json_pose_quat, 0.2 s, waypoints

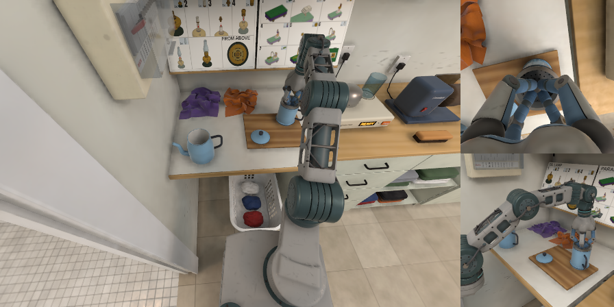R 757 -62 142, 12 -1 -99, -76 -64 -9, 8, tips 0 -13 157, 13 0 157, 0 14 157, -14 0 157. Base. Camera 14 169 678, 60 5 -80, 8 -100 0
{"arm": {"position": [0.757, -0.062, 0.142], "rotation": [0.022, -0.904, 0.423, -0.058], "gripper": 0.008, "thumb": [0.000, -0.013, 0.157], "index": [0.013, 0.000, 0.157], "middle": [0.000, 0.014, 0.157], "ring": [-0.014, 0.000, 0.157]}, "base": [0.000, 0.000, 0.000]}

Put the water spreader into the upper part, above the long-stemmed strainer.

{"arm": {"position": [0.757, -0.062, 0.134], "rotation": [0.019, -0.904, 0.423, -0.052], "gripper": 0.000, "thumb": [0.000, -0.005, 0.152], "index": [0.000, 0.000, 0.149], "middle": [0.000, -0.001, 0.149], "ring": [0.000, 0.000, 0.150]}}
